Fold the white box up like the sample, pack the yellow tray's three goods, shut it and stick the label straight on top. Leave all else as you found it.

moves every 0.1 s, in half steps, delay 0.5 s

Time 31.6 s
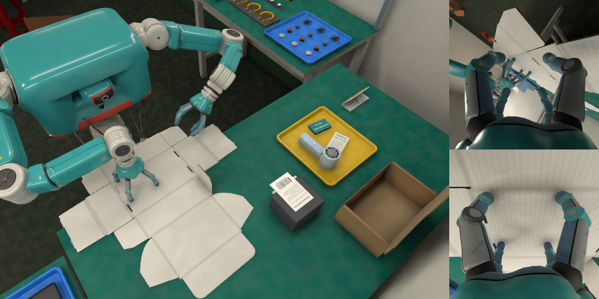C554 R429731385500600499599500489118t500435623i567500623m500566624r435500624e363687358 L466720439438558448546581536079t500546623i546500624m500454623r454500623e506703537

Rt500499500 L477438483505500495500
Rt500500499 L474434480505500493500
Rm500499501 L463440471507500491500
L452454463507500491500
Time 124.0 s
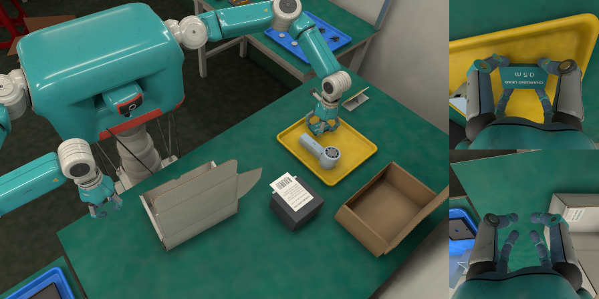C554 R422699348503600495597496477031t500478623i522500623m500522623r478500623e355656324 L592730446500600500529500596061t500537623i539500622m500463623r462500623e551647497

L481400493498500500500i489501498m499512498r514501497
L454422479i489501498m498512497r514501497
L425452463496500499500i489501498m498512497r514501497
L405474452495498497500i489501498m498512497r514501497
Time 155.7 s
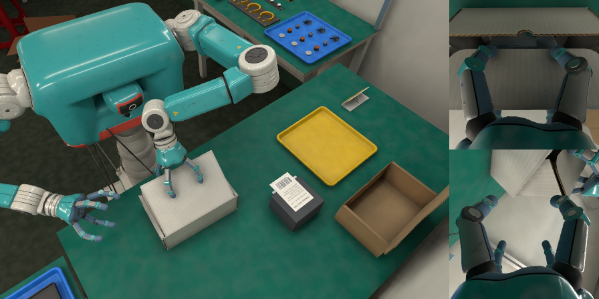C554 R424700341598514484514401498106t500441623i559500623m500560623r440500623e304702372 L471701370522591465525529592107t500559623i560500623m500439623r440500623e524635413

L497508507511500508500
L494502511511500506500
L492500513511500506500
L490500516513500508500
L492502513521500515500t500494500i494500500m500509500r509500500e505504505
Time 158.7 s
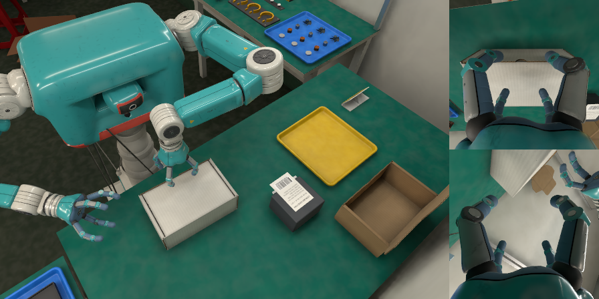C554 R424700341598514484513401498106t500441623i559500623m500560623r440500623e304702372 L468698379500600500521500598086t500550623i550500623m500450623r450500623e529637417

B484500497
B468500493
B456500490
B452500488
B455500487
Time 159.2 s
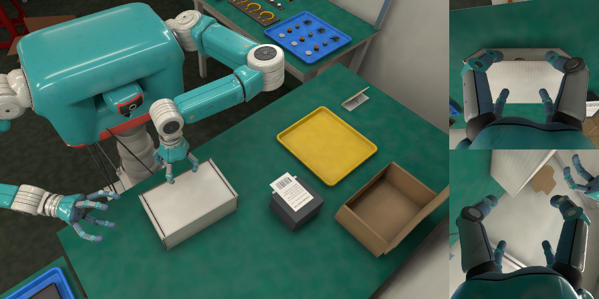C554 R424700341598514484514401498106t500441623i559500623m500560623r440500623e304702372 L468697380500600500521500598087t500550623i550500623m500450623r450500623e529637417

B464500488
B479499492
L502498498
hold
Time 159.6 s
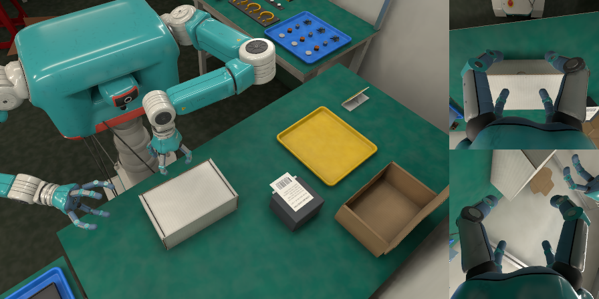C554 R415700354598514483513401498106t500441623i559500623m500560623r440500623e294702389 L459697392500600500522500597087t500550623i550500623m500450623r450500623e520636430

hold
hold
hold
hold
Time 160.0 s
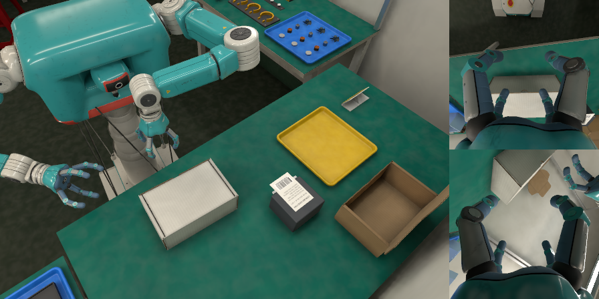C554 R406700365597513480513401498106t500441623i559500623m500560623r440500623e288702399 L452697402500600500524500597087t500550623i550500623m500450623r450500623e514636436

hold
hold
B500500500
hold
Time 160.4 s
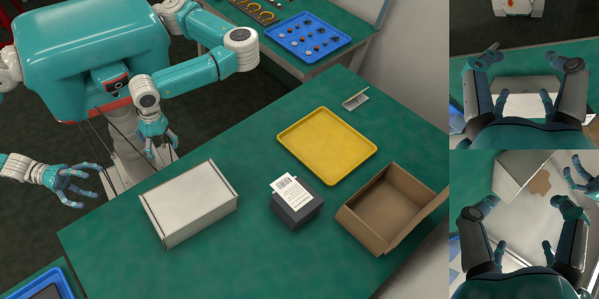C554 R406700365597514480513401497106t500441623i559500623m500560623r440500623e287702400 L452697402500600500525500597087t500550623i550500623m500450623r450500623e514636436

hold
hold
hold
L516498499499506492500t500497500i497500500m500503500r504500500
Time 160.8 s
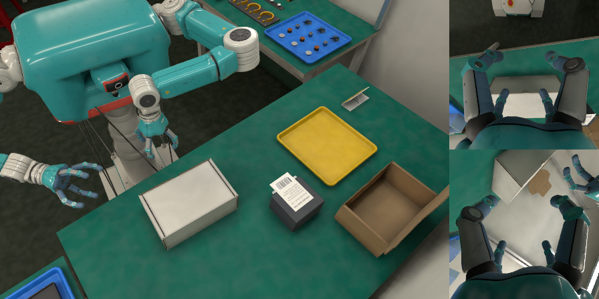C554 R406700364597514480513401497106t500441623i559500623m500560623r440500623e287702400 L452697401500600500525500597087t500550623i550500623m500450623r450500623e514636436

L536500496497516482500t500493500i490500500m500510500r510500500
L566502493493530469500t500497500i497500500m500503500r503500500
L593506489491540455500t500495500i495500500m500505500r505500500
L608508489489546447500t500495500i495500500m500505500r505500500
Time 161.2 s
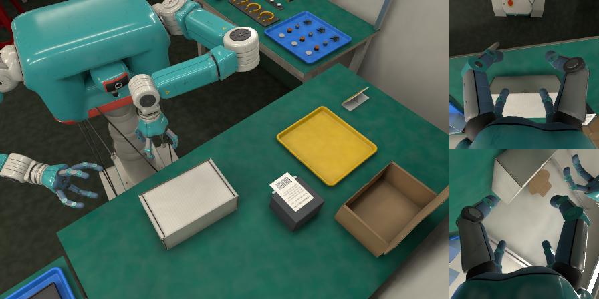C554 R406700364597514480513401497106t500441623i559500623m500560623r440500623e287702400 L452697401500600500525500597087t500550623i550500623m500450623r450500623e514636436

L615506488489550443500t500492500i491500500m500509500r509500500
L617508487489550441500t500496500i493500499m500507499r507500499
L617508487489550443500t500486497i480500495m500520495r520500495e528486534
L618508489489550443500t500495500i495500500m500505500r505500500e531490540
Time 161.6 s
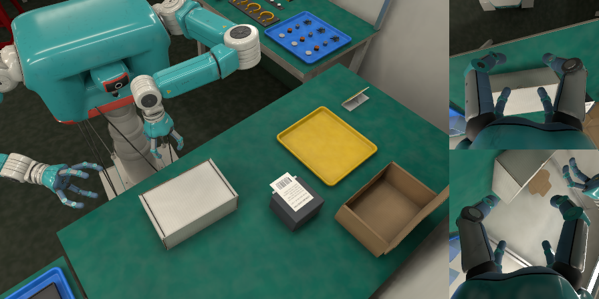C554 R406700364597514480513401497106t500441623i559500623m500560623r440500623e287702400 L463698400517598495540498592077t500545623i544500623m500455623r455500623e516633438

L618508489487550443500t500494501i495500501m500505501r505500501e536496547
L619510487487552443500t500493501i499500502m500501502e537504551
L619508487487552443500t500493501i493500501m500507501r507500501
L615508488487548445500i496500500m500504500r504500500
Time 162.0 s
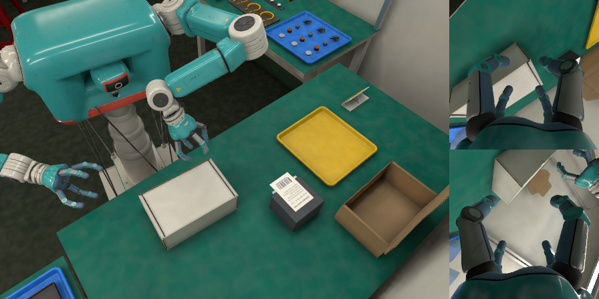C554 R406700364597514480513401497106t500441623i559500623m500560623r440500623e287702400 L489700397550583475567481572061t500538623i536500623m500463623r464500623e521630444

L608508489490544449500t500495500i495500500m500505500r505500500e539526565
L580504493492534461500t500496499i495500499m500505499r505500499e534532561
L550502496494524475500t500489495i485500494m500515494r515500494e526530550
L524496496496512486500t500499500i498500500m500502500r502500500
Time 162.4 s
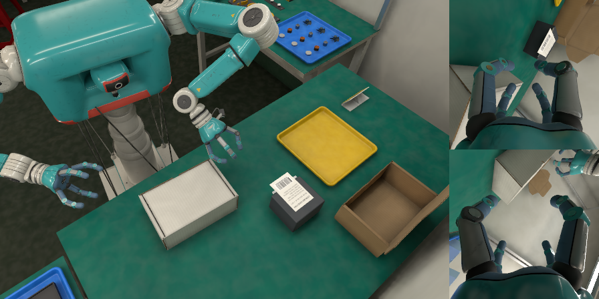C554 R406700364597514480513401497106t500441623i559500623m500560623r440500623e287702400 L515702394564555447576456547043t500527623i528500623m500471623r471500623e529629456

Lt500496499i494500498m500505498r505500498
Lt500505502i505500503m500495503r495500503
L498498502t500503501
L498500502
